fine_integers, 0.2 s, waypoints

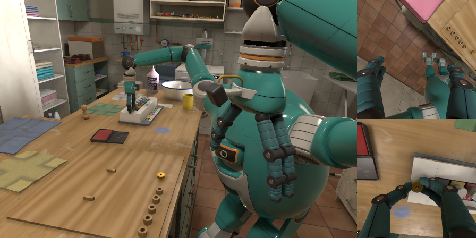R 299 -590 80, 0 0 -100, -43 -90 0, 14, tips 0 -17 144, 12 13 146, -12 15 146. L 370 295 292, 0 0 -100, 0 -100 0, 126, tips 0 75 145, 12 -74 147, -12 -74 147. Base. Camera 616 531 485, -44 -82 -36, -89 45 5
29888,-58979,7963,30641,-6862,-9,1375,0,-1681,14436,1151,1268,14572,-1152,1540,14578,36987,29509,29191,31397,39,37,12610,0,7513,14545,1151,-7407,14654,-1151,-7407,14654,0,0,0

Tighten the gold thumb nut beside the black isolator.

29736,-58785,7862,30590,-7353,-63,0,0,300,13540,1152,-191,13985,-1151,-183,13879,36947,29544,29192,31395,40,41,12610,0,7513,14545,1151,-7406,14654,-1151,-7407,14654,-1,11,-2
